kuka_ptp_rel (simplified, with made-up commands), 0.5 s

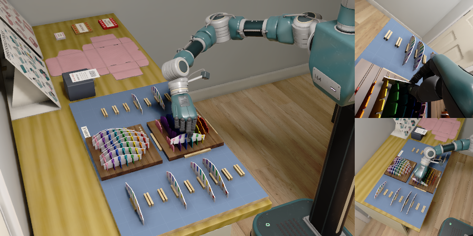R joints 71 55 -80 96 112 -56 -57, 520 -120 81, 4 10 -99, 9 99 10, 0, tips 15 42 123, 16 53 126, 6 45 63, -10 43 56, -22 42 51. Torso joints 659. Camera 956 888 947, -29 -75 -59, -93 37 -1

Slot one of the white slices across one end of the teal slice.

PTP_REL {A1 -0.10, A2 -0.61, A3 0.13, A4 -1.03, A5 0.10, A6 -0.23, A7 -0.45}
GRIP(0.3)
